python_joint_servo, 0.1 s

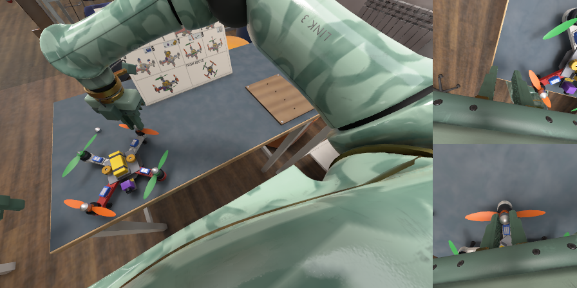R joints 117 -4 -116 74 140 -84 128, 502 56 82, 0 0 -100, -56 -83 0, 17. L joints 99 77 -81 130 134 -117 -84, 376 325 121, 1 0 -100, 6 -100 0, 26. Torso joints 278. Base. Head -29 60. Camera 150 -32 435, 44 -24 -87, -48 -88 0
right.servo_j([2.046, -0.076, -2.022, 1.286, 2.437, -1.460, 2.225])
right.gripper.move(0.017)
left.servo_j([1.722, 1.342, -1.421, 2.274, 2.334, -2.047, -1.459])
left.gripper.move(0.026)
torso.move(0.278)
base.move(0.000, 0.000, 0.000)
head.move(-0.498, 1.050)

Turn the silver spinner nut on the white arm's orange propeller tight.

right.servo_j([2.052, -0.081, -2.032, 1.288, 2.444, -1.449, 2.273])
right.gripper.move(0.011)
left.servo_j([1.722, 1.343, -1.421, 2.274, 2.334, -2.047, -1.459])
head.move(-0.496, 1.049)
